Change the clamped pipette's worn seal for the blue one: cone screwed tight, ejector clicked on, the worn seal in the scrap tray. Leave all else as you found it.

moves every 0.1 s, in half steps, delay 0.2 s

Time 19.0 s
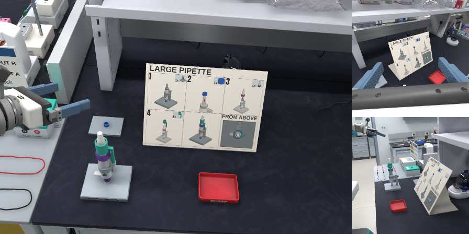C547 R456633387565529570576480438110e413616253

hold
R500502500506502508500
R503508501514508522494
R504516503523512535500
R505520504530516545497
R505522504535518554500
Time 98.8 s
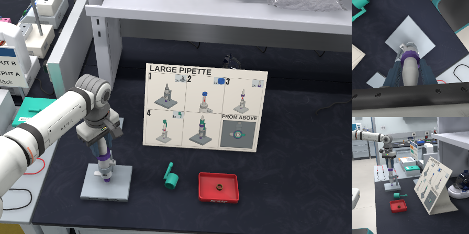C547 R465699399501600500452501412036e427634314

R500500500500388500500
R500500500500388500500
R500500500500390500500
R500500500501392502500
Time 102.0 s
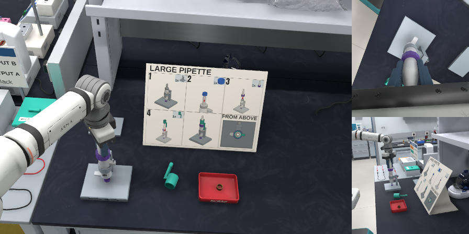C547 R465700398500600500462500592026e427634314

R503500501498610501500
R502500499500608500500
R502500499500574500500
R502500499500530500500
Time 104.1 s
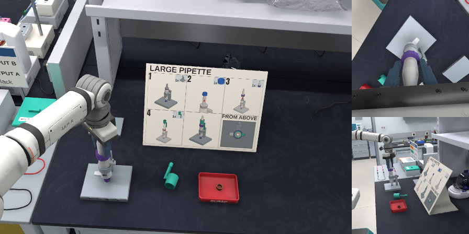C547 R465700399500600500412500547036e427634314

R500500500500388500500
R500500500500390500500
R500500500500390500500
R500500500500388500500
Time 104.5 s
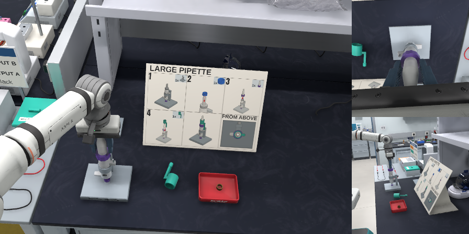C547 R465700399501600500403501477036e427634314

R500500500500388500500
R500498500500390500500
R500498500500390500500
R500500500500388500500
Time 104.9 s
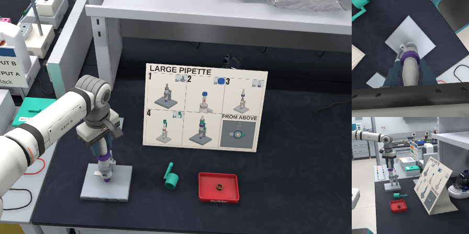C547 R465700399501600500461501408036e427634314

R500500500500388500500
R500500500498390501500
R500500500499390503500
R500500500501406502500
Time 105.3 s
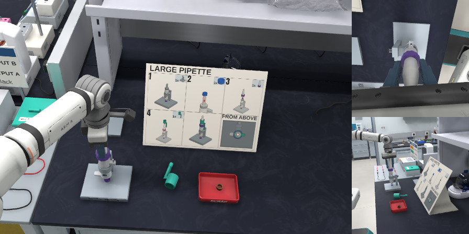C547 R465700399501600500532500405036e427634314

R499500498500448500500
hold
R500500500
R502500499500500500464
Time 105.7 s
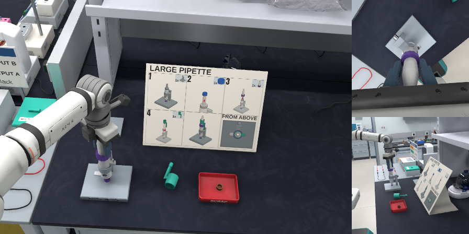C547 R465700399500600500576500435036e427634314

hold
R500498500
hold
hold
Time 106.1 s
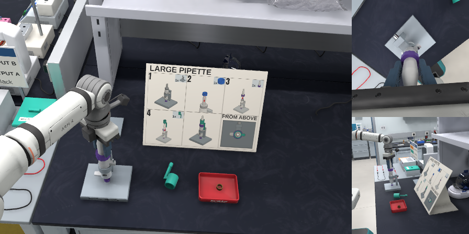C547 R465700399500600500577500436026e427634314

hold
R500500500500518500500
R500500500502560499500
R500500500502596499500
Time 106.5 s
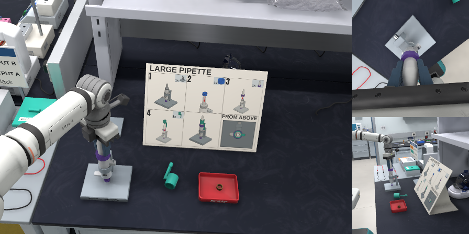C547 R465700399500600500573500432026e427634314

R500500500500610500500
R500500500500610500500
R500500500499610498500
R500500500499610498500
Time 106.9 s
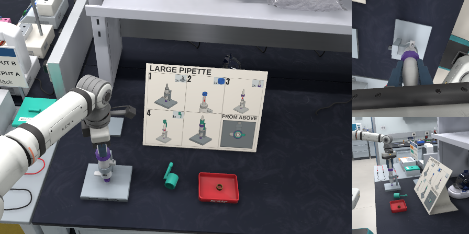C547 R465700399500600500506500400026e427634314

R500500500499610498500
R500500500499612498500
R500500500499612498500
R500500500497610499500
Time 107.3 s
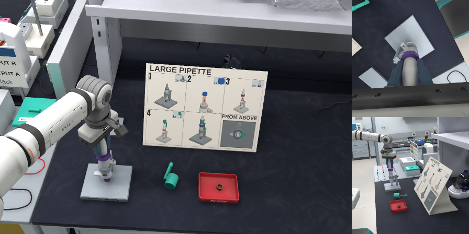C547 R465700398500600501423500436026e427634314

R500500500497610499500
R500500500497610499500
R500500500497610499500
R500500500497612499500
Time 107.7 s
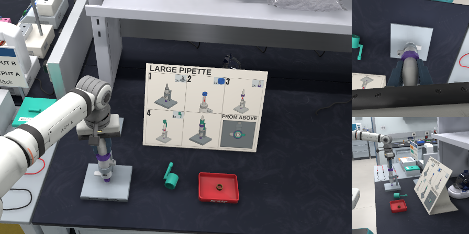C547 R465700398500600501400500502026e427634314

R500500500497612499500
R500500500496610500500
R500500500496610502500
R500500500498612501500
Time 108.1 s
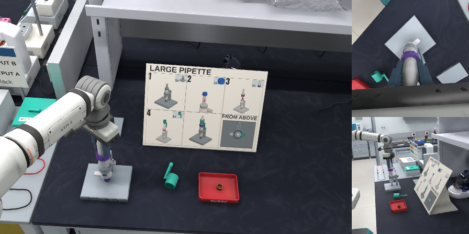C547 R465700398500600501434500575026e426634314

R500500500498612501500
R500500500498610501500
R500500500498610501500
R500500500498610501500
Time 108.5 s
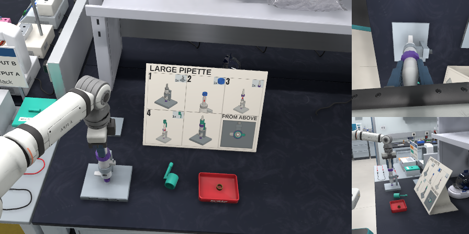C547 R465700399501600501511499599026e427634314

R500500500499610503500
R500500500499604503500
R500500500499588503500
R500500500499568503500
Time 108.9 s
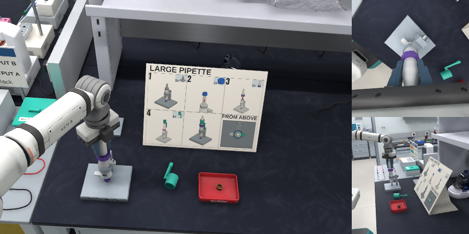C547 R465700399501600500584499554026e427634314

R500500500499550503500
R500500500501540502500
R500500500501532502500
R500500500501524502500
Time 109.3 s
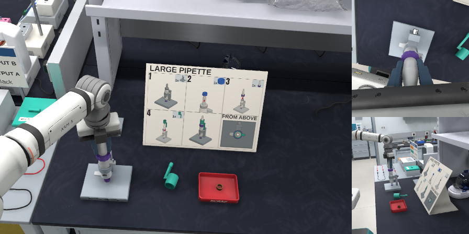C547 R465700399501600500597499524026e427634314

hold
hold
R500500500501504502520
hold
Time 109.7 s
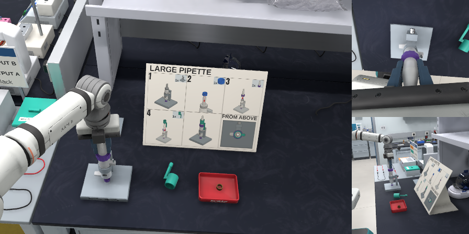C547 R465700399500600500599500516026e427634314

hold
hold
R500498500
R500478500
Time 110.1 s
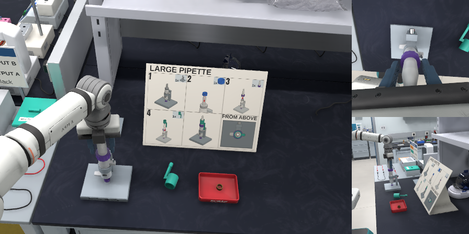C547 R465700399500600500599500514046e427634314

R500452500
R499428498
R500414500
R504412500
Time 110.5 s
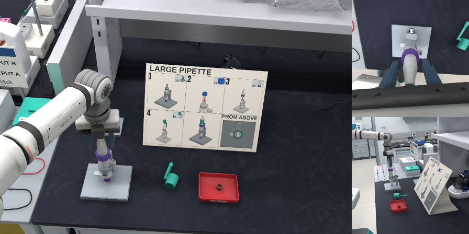C547 R465691399500600501599500514046e427634314

R513416500500502500500
R538442500505504497500
R567474499510506497503
R584500497514510497500
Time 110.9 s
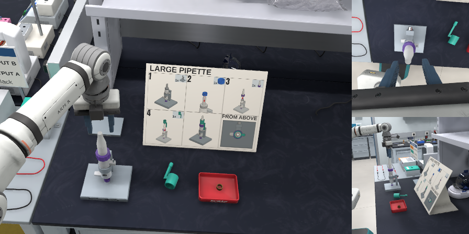C547 R471674399501600503599499512046e429635316

R589516499516510496506
R579538500520512494500
R569562503526516493503
R560574503530518493500
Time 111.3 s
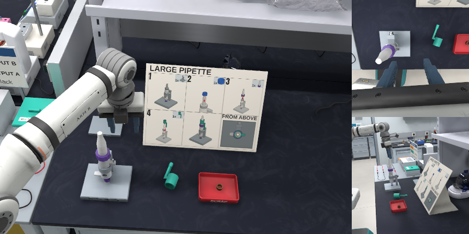C547 R487677398503599514600496505052e433635315

R557580502531518495503
R555582503531518495500
R556582505531518495503
R555580503532518497500
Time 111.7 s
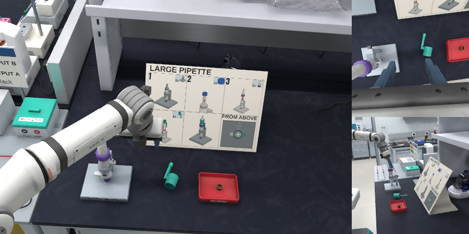C547 R500694399510593535599493490058e433634309

R555580503531516500503
R555580503531516500500
R554580504531514500500
R541576501524512499500
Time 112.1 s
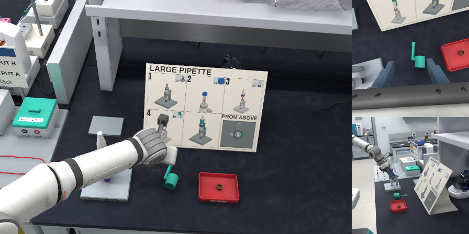C547 R513714400517581556597497475064e437635308

R526572498518510500500
R511560499
R502548499504502500500
R498526501
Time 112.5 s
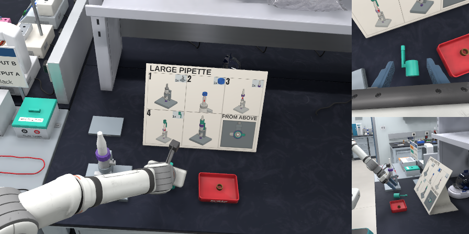C547 R518726400520575563595500470064e444637311

R500510500
hold
hold
R498518501500500500495
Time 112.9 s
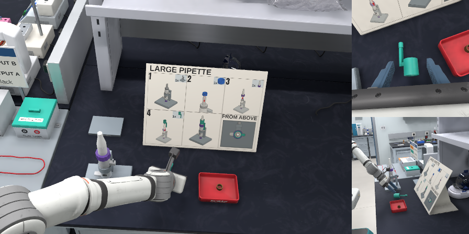C547 R518730400520574564595500470064e445638312

R498536501500500500488
R500546500
R499544498500500500492
R499536498
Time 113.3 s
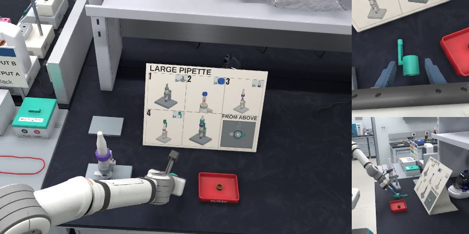C547 R518736400520574564595500470052e448639315

R500526500
R500514500
hold
hold
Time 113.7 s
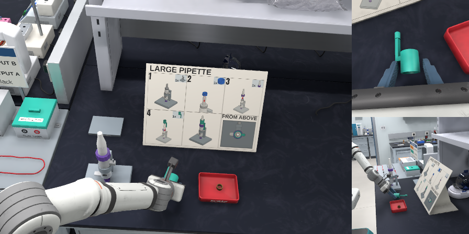C547 R518743400520574564595500470049e450641317

R500498500500500500460
R500498500500500500460
R500500500500500500460
R500500500500500500460
R500500500500500500463
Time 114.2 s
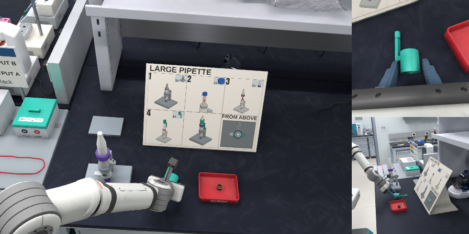C547 R518742400520574564595500470035e450641317

hold
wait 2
R500474500
R500446500
R497426499499496494500
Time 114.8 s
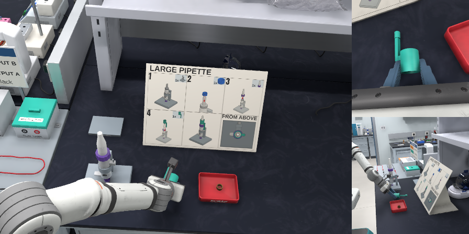C547 R518742400520575564595500470035e449640316

R493420499498488488500
R482424500492470472500
R475432499488456459500
R471436501486448451500
